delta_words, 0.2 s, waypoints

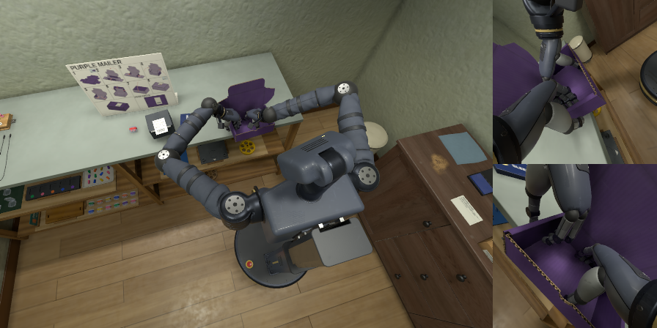R 51 994 723, -1 100 2, -59 -2 81, 93, tips 15 -7 124, 21 101 125, 4 100 125, -13 100 122, -28 101 104. L -54 966 682, -4 100 -1, -93 -5 -37, 25, tips 15 -27 125, 21 -67 125, 4 -67 125, -12 -68 121, -27 -69 109. Base. Camera 1810, 2 90 44, 100 -2 0

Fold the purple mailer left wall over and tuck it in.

R right 2 down 13 near 2 tipnear 2 tipright 1 close 15t502504501i500501499m499491502r499504499l500500500 L left 3 up 33 away 1 tipaway 1 tipright 2 close 1t500500500i500500499m500500500r500500500l500500500 B500500500
